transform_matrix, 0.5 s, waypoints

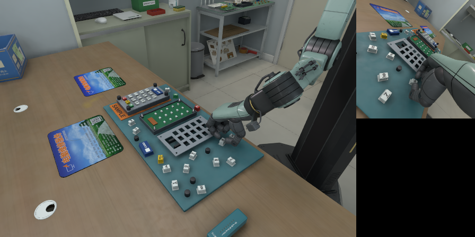R 475 206 21, 0 0 -100, 66 -75 0, 6, tips 22 39 129, 24 74 131, 8 53 90, -13 49 80. Base. Camera 656 705 522, -6 -78 -62, -100 9 -2
matrix: 0.747 0.665 -0.004 0.475 0.665 -0.747 -0.002 0.206 -0.004 -0.001 -1.000 0.021; gripper: 0.006; thumb: 0.022 0.039 0.129; index: 0.024 0.074 0.131; middle: 0.008 0.053 0.090; ring: -0.013 0.049 0.080
base: 0.000 0.000 0.000

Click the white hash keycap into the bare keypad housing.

matrix: 0.747 0.665 -0.003 0.475 0.665 -0.747 -0.002 0.206 -0.004 -0.001 -1.000 0.021; gripper: 0.000; thumb: 0.023 0.044 0.129; index: 0.025 0.066 0.131
